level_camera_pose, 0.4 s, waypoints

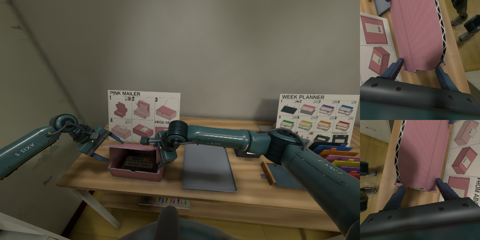R -92 449 336, -41 88 26, -32 -40 86, 81. L -296 450 360, 45 88 16, -51 40 -76, 84. Base. Head -4 38. Camera 570, 0 61 79, 100 0 0
R477612334459588526468460586081 L426613340545588516449540424084 B500500500 E500500

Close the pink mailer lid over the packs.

R477617329457590503469482593085 L424617335542590493448517416085
